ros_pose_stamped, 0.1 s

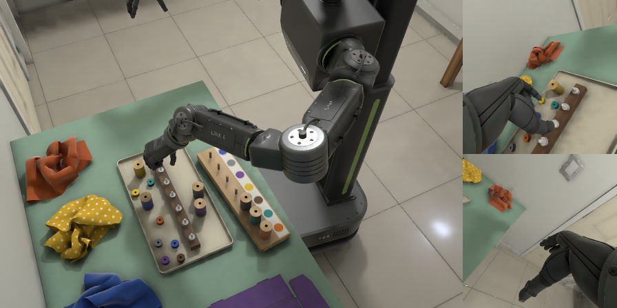R 494 -281 248, 0 0 -100, 100 0 0, 81, tips 13 -10 103, 18 89 104, 3 90 105, -11 90 102, -24 88 86. L 567 174 98, -1 0 -100, -98 19 1, 30, tips 13 -10 105, 13 -69 106, 5 -37 62, -8 -34 56, -18 -33 50. Base. Camera 594 910 1065, -18 -58 -79, -96 29 0
right_pose: {position: {x: 0.4939, y: -0.2815, z: 0.2476}, orientation: {x: -0.707, y: -0.707, z: 0.001, w: 0.000}}
right_gripper: {position: 0.0806}
right_thumb: {thumb_x: 0.0125, thumb_y: -0.0104, thumb_z: 0.1033}
right_index: {index_x: 0.0178, index_y: 0.0890, index_z: 0.1043}
right_middle: {middle_x: 0.0033, middle_y: 0.0896, middle_z: 0.1053}
right_ring: {ring_x: -0.0106, ring_y: 0.0899, ring_z: 0.1022}
right_little: {little_x: -0.0237, little_y: 0.0878, little_z: 0.0858}
left_pose: {position: {x: 0.5669, y: 0.1742, z: 0.0980}, orientation: {x: 0.637, y: -0.771, z: -0.004, w: 0.004}}
left_gripper: {position: 0.0305}
left_thumb: {thumb_x: 0.0128, thumb_y: -0.0098, thumb_z: 0.1046}
left_index: {index_x: 0.0130, index_y: -0.0687, index_z: 0.1058}
left_middle: {middle_x: 0.0048, middle_y: -0.0370, middle_z: 0.0622}
left_ring: {ring_x: -0.0084, ring_y: -0.0340, ring_z: 0.0557}
left_little: {little_x: -0.0181, little_y: -0.0329, little_z: 0.0501}
base: {forward: 0.0000, left: 0.0000, turn_left: 0.000}

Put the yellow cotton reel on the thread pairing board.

right_pose: {position: {x: 0.4940, y: -0.2814, z: 0.2475}, orientation: {x: -0.707, y: -0.707, z: 0.000, w: 0.000}}
left_pose: {position: {x: 0.6090, y: 0.1397, z: 0.0854}, orientation: {x: 0.660, y: -0.751, z: 0.000, w: -0.001}}
left_thumb: {thumb_x: 0.0130, thumb_y: -0.0098, thumb_z: 0.1046}
left_middle: {middle_x: 0.0048, middle_y: -0.0370, middle_z: 0.0617}
left_ring: {ring_x: -0.0084, ring_y: -0.0340, ring_z: 0.0559}
left_little: {little_x: -0.0179, little_y: -0.0329, little_z: 0.0493}
base: {forward: 0.0000, left: 0.0001, turn_left: 0.000}
